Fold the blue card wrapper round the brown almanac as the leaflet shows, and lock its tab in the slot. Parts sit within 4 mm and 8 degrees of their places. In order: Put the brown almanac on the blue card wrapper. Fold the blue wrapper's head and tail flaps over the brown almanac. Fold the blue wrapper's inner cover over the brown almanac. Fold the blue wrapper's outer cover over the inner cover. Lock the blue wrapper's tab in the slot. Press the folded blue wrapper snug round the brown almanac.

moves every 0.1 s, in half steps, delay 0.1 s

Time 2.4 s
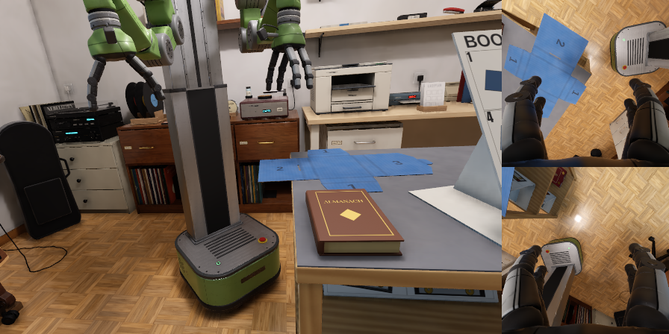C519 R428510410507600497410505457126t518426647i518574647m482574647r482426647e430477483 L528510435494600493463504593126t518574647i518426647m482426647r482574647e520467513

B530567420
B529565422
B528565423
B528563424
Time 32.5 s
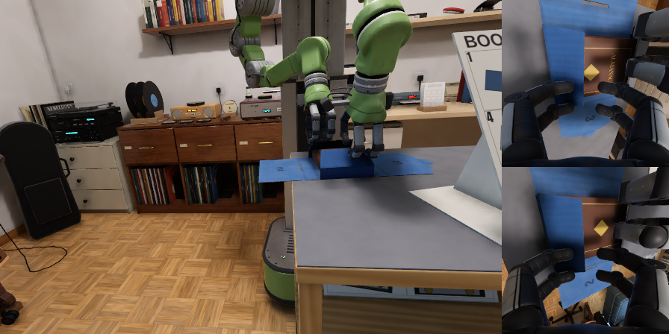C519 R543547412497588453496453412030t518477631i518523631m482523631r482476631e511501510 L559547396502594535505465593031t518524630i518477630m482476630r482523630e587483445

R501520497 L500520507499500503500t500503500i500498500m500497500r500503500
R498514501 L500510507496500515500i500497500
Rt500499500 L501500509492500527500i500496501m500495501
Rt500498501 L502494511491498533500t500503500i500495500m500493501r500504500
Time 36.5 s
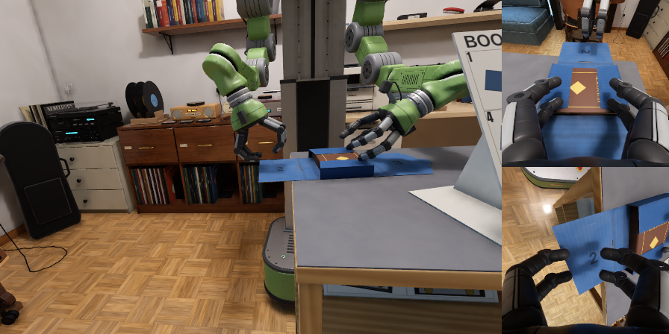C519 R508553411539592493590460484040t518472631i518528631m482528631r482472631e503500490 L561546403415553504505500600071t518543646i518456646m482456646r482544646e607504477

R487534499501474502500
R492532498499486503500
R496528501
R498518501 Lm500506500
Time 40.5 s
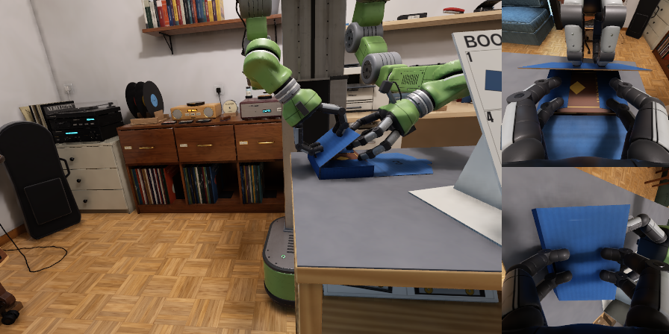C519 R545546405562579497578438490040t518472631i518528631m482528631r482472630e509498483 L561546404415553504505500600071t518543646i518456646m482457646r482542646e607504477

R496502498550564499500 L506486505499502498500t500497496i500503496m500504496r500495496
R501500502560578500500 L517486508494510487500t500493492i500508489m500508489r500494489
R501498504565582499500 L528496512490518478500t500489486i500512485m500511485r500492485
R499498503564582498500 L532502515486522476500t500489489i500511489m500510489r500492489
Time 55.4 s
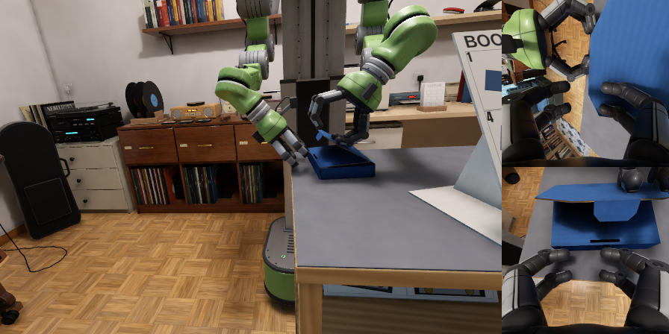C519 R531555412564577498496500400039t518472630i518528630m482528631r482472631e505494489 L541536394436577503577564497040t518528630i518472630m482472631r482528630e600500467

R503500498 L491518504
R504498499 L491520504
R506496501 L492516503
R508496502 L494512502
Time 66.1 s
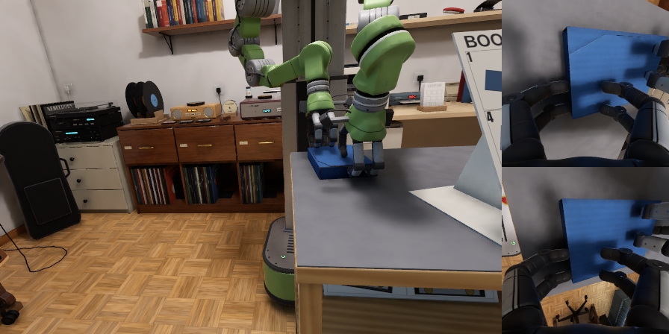C519 R546552419499593463496463407040t518472630i518528630m482528631r482472631e511500510 L557554390502593537504463593041t518528631i518471630m482471631r482528630e584480437

Le501518497
hold
Li500502500
Rr500501499 L501498504m500502500
hold
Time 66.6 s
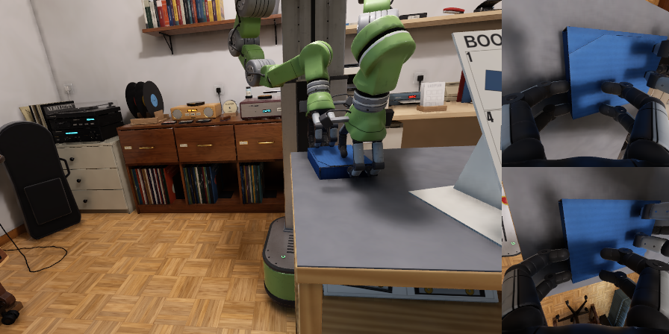C519 R546552419499593462496462407040t518472630i518528630m482528631r482472631e511500510 L557554390501593537504463593041t518528631i518471631m482471630r482528630e584481437

L499498506
L500498507
Li500503500
R500498500
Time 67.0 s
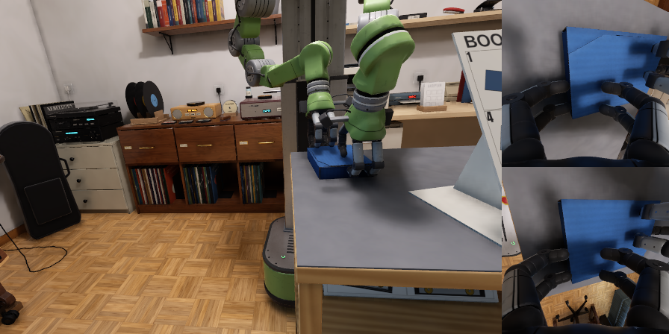C519 R546552419499593463496463407040t518471631i518528630m482528631r482471630e511500510 L557554390501593537504463593042t518528631i518471631m482471631r482528630e584481438

Rt500502500 Lm500503499
Rr500502500
Li500504499
Rt500502500
Lm500503499
hold
R501498497 Li500505499m500504499
Rt500503500r500502500
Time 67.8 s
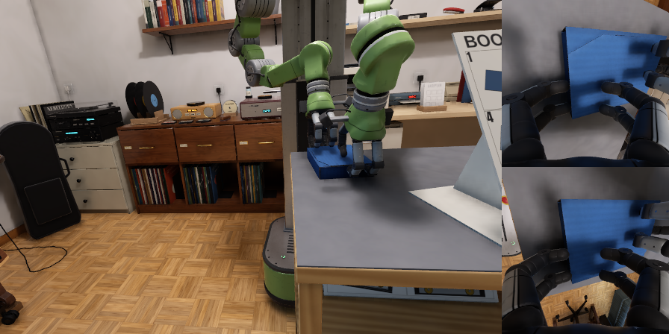C519 R546552419499593463496463407040t518471631i518528630m482528631r482471631e511500510 L557554390501593537504463593041t518528631i518471631m482471631r482528630e584481438

hold
Rr500503500 Li500505498
R501498502
R501498509 L499498496
R500494514t500503499 L499494488i500505498
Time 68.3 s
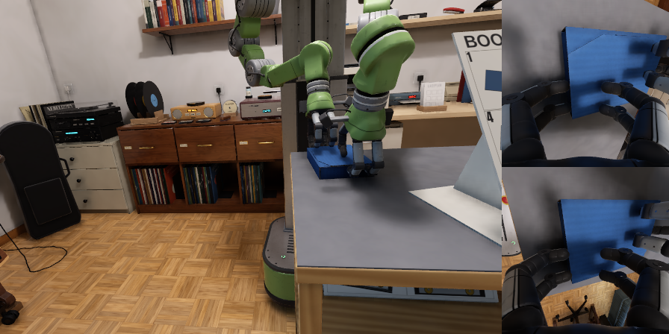C519 R546552419499593463496463407039t518472631i518528630m482528631r482472631e510499511 L557554390501593537504463593040t518528631i518472631m482472631r482528630e584481437

R500476517r500501499 L501474487500500500500i500503499m500501500
R498454518t500499500r500499500 L503452491i500498501m500498500e500482493
R495436518t500498500r500498500e498488504 L505432494i500497501e503478498
R494426516e500500500 L508424497i500497501e503466498
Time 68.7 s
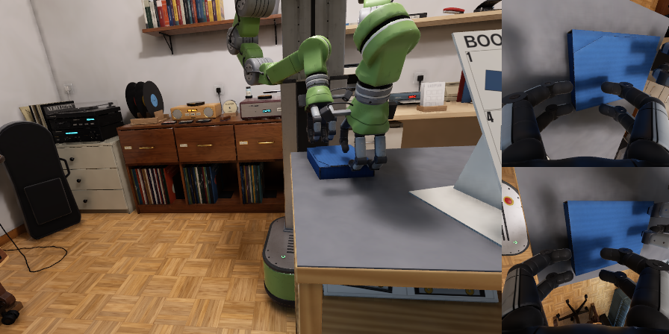C519 R545545422499593462496462408038t518474631i518528630m482528631r482474630e509497513 L557547387501593537504463593037t518528631i518475630m482474630r482528630e584477436

R493430515e502506496 L509428499e502464496
R493444512e504506495 L507442500e502470496
R497466507 L504468499
R499488503
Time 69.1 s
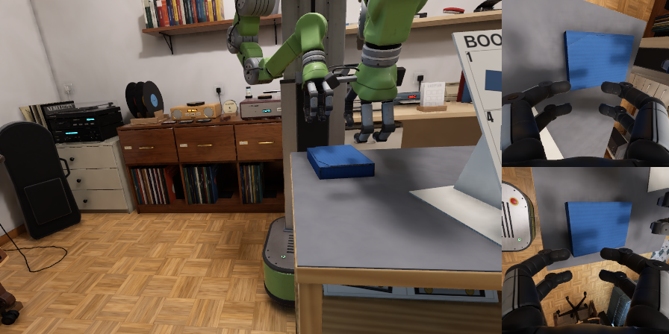C519 R544530425499592462496462408039t518472630i518528630m482528631r482472631e510498513 L559532386501593537504463593039t518528631i518473630m482473630r482528630e585471436

L499498503
hold
hold
hold
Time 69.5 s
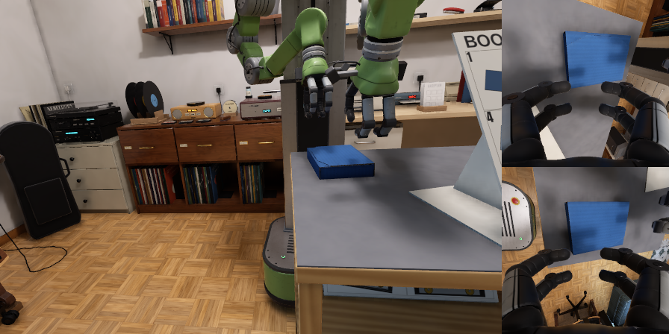C519 R544531425499593462496462407039t518472630i518528630m482528631r482472631e510498512 L559532386502593537504463593039t518528631i518473630m482473630r482528630e585471435

hold
hold
hold
hold
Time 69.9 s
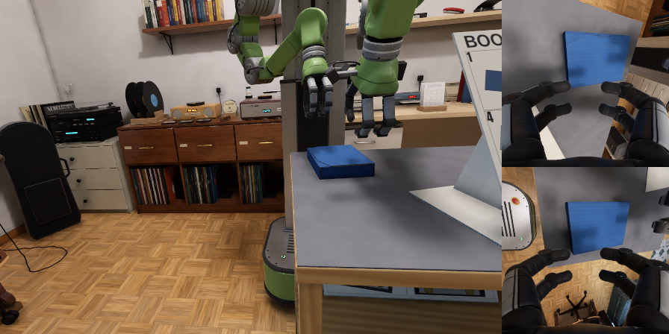C519 R544531425499593462496462407039t518472630i518528630m482528631r482472631e510498512 L559532386502593537504463593039t518528631i518473630m482473630r482528630e585471435

hold
hold
hold
hold
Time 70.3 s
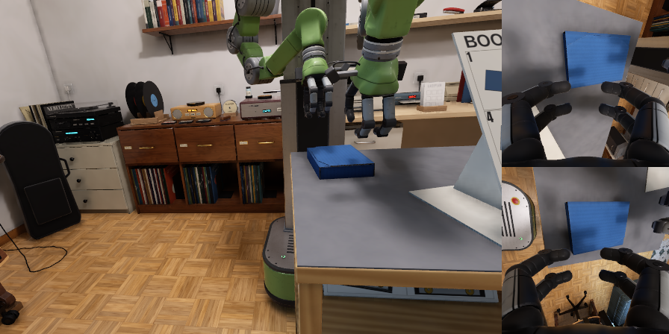C519 R544531425499593462496462407039t518472630i518528630m482528631r482472631e510498512 L559532386502593537504463593039t518528631i518473630m482473630r482528630e585471435

done
